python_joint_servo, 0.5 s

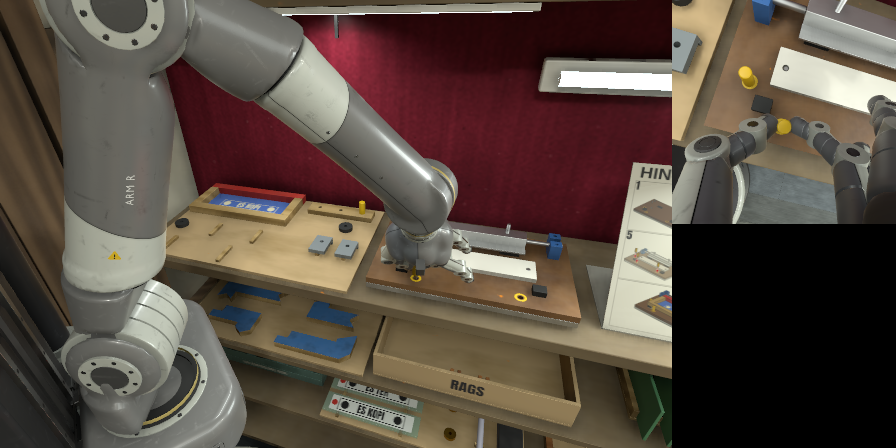R joints 29 11 17 126 37 39 -23, 563 16 75, 38 38 -84, 78 -62 7, 10, tips 0 -18 176, 30 98 176, 0 15 178, -30 96 176. Torso joints 628. Camera 116 -448 582, 42 73 -54, 85 -52 -5
arm.servo_j([0.498, 0.192, 0.297, 2.203, 0.642, 0.683, -0.397])
arm.gripper.move(0.010)
arm.move_thumb(0.000, -0.018, 0.176)
arm.move_index(0.030, 0.098, 0.176)
arm.move_middle(0.000, 0.015, 0.178)
arm.move_ring(-0.030, 0.096, 0.176)
torso.move(0.628)

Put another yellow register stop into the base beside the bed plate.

arm.servo_j([0.541, 0.222, 0.346, 2.212, 0.661, 0.643, -0.410])
arm.gripper.move(0.000)
arm.move_thumb(0.000, -0.010, 0.172)
arm.move_middle(0.000, 0.002, 0.172)
